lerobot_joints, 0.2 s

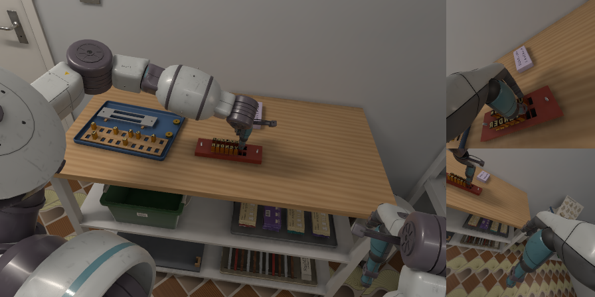R joints 15 65 63 123 81 -100 10, 469 -596 237, 0 0 -100, 100 0 0, 119, tips 21 -13 152, 30 130 154, 6 130 155. L joints 135 5 -107 81 66 -83 105, 840 -152 52, 0 -1 -100, -91 -42 1, 6, tips 21 -39 153, 24 -75 155, 9 -55 79. Torso joints 304. Base. Camera 20 -418 831, 67 27 -69, 43 -90 6
{"right_j1.pos": 14.6, "right_j2.pos": 64.7, "right_j3.pos": 63.4, "right_j4.pos": 123.0, "right_j5.pos": 80.6, "right_j6.pos": -100.0, "right_j7.pos": 10.0, "right_grip.pos": 100, "right_thumb_x.pos": 21.3, "right_thumb_y.pos": -13.5, "right_thumb_z.pos": 151.9, "right_index_x.pos": 29.9, "right_index_y.pos": 129.6, "right_index_z.pos": 153.6, "right_middle_x.pos": 5.7, "right_middle_y.pos": 130.3, "right_middle_z.pos": 154.5, "left_j1.pos": 134.6, "left_j2.pos": 5.2, "left_j3.pos": -107.5, "left_j4.pos": 81.4, "left_j5.pos": 65.7, "left_j6.pos": -82.7, "left_j7.pos": 105.3, "left_grip.pos": 5, "left_thumb_x.pos": 21.3, "left_thumb_y.pos": -38.6, "left_thumb_z.pos": 153.3, "left_index_x.pos": 23.7, "left_index_y.pos": -75.1, "left_index_z.pos": 155.4, "left_middle_x.pos": 8.9, "left_middle_y.pos": -55.1, "left_middle_z.pos": 78.9, "t1.pos": 304.2, "forward.pos": 0.0, "left.pos": 0.0, "turn_left.pos": 0.0}

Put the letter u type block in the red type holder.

{"right_j1.pos": 14.6, "right_j2.pos": 64.7, "right_j3.pos": 63.4, "right_j4.pos": 122.9, "right_j5.pos": 80.6, "right_j6.pos": -100.0, "right_j7.pos": 10.0, "right_grip.pos": 100, "right_thumb_x.pos": 21.3, "right_thumb_y.pos": -13.4, "right_thumb_z.pos": 152.0, "right_index_x.pos": 30.0, "right_index_y.pos": 129.5, "right_index_z.pos": 153.6, "right_middle_x.pos": 5.7, "right_middle_y.pos": 130.2, "right_middle_z.pos": 154.5, "left_j1.pos": 134.6, "left_j2.pos": 5.2, "left_j3.pos": -107.5, "left_j4.pos": 81.5, "left_j5.pos": 65.7, "left_j6.pos": -82.7, "left_j7.pos": 105.3, "left_grip.pos": 8, "left_thumb_x.pos": 21.3, "left_thumb_y.pos": -37.6, "left_thumb_z.pos": 153.3, "left_index_x.pos": 23.8, "left_index_y.pos": -77.7, "left_index_z.pos": 154.4, "left_middle_x.pos": 8.9, "left_middle_y.pos": -55.1, "left_middle_z.pos": 79.9, "t1.pos": 304.2, "forward.pos": 0.0, "left.pos": -0.1, "turn_left.pos": 0.0}
